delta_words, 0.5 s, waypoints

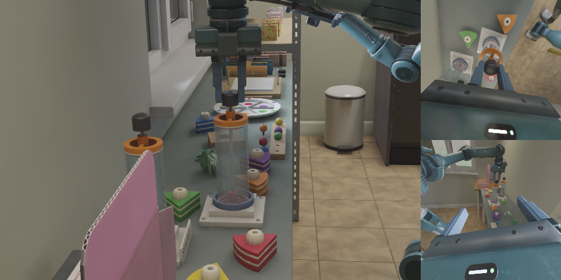R 248 179 1489, -32 7 -94, -91 -30 29, 110. L 25 252 995, 0 100 0, 100 0 -7, 28. Camera 483, -1 32 95, 100 4 0

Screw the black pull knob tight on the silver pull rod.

R right 0 L near 1 cw 65 close 6
